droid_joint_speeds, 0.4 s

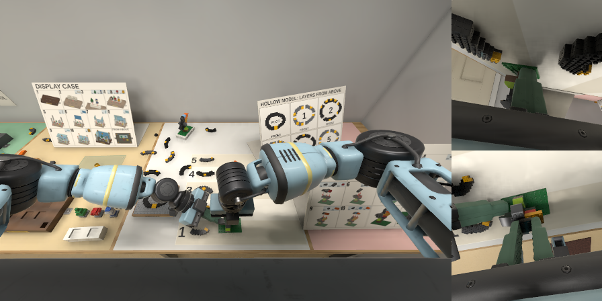R joints 95 17 -100 116 -107 82 100, 324 -15 79, -1 1 -100, 3 -100 -1, 14. L joints 92 37 -118 104 133 -23 96, 339 28 19, -21 -77 -61, 96 -27 0, 0. Torso joints 471. Base. Head 0 48. Camera 148 0 589, 67 0 -74, 0 -100 0

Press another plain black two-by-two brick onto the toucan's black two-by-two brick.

[0.00, -0.01, 0.00, -0.01, 0.00, 0.00, 0.00, 1.00, 0.00, 0.00, 0.00, 0.00, 0.00, 0.00, 0.00, 1.00, 0.000, 0.000, 0.000, 0.000, 0.00, 0.00]
